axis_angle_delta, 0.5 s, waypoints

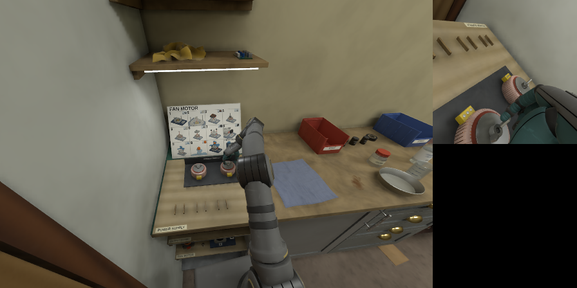R 539 -31 85, 0 0 -100, -2 100 0, 24, tips 13 14 104, 13 65 106, 6 37 63. Base. Camera 24 141 625, 77 -15 -62, -20 -98 0

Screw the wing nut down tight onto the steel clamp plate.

position: 2.2 -2.0 0.1; rotation: -0.26 -0.34 -0.90 0.3; gripper: 2.6; thumb: 0.0 -0.1 0.0; index: -0.1 0.3 -0.1; middle: 0.0 0.0 0.0
base: 0.0 0.0 0.0
